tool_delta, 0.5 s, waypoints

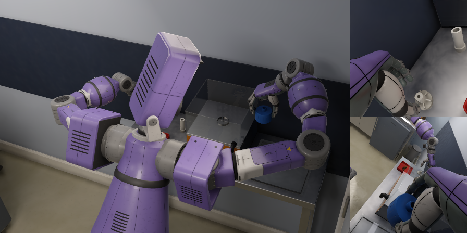R 237 1071 1240, 0 100 0, -91 0 41, 52, tips 16 11 124, 24 79 126, 6 79 125, -10 43 56. L -214 1313 1582, 0 100 -1, -81 0 -59, 44, tips 15 -17 124, 24 -77 126, 6 -76 125, -10 -40 66. Base. Camera 1380, -5 65 76, 100 7 0

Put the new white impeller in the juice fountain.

R500500500500500500485t501525496i499489499m500486496r500500500 L502501517500500500481t500489500i500511500m501510500r500500500 B500500500
